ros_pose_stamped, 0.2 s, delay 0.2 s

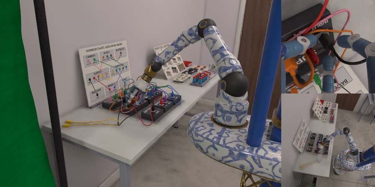R 597 3 874, 39 42 -82, 59 57 57, 34, tips 0 -28 147, 21 12 147, -21 12 147. Base. Camera -92 1018 1375, 49 -80 -34, -85 -52 0
pose: {position: {x: 0.5971, y: 0.0030, z: 0.8742}, orientation: {x: 0.366, y: 0.881, z: 0.280, w: 0.107}}
gripper: {position: 0.0344}
thumb: {thumb_x: 0.0000, thumb_y: -0.0277, thumb_z: 0.1468}
index: {index_x: 0.0207, index_y: 0.0123, index_z: 0.1468}
middle: {middle_x: -0.0206, middle_y: 0.0120, middle_z: 0.1468}
base: {forward: 0.0000, left: 0.0000, turn_left: 0.000}

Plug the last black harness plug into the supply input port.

pose: {position: {x: 0.5971, y: 0.0020, z: 0.9084}, orientation: {x: 0.373, y: 0.895, z: 0.230, w: 0.086}}
gripper: {position: 0.0375}
thumb: {thumb_x: 0.0000, thumb_y: -0.0325, thumb_z: 0.1487}
index: {index_x: 0.0205, index_y: 0.0121, index_z: 0.1474}
middle: {middle_x: -0.0209, middle_y: 0.0124, middle_z: 0.1470}
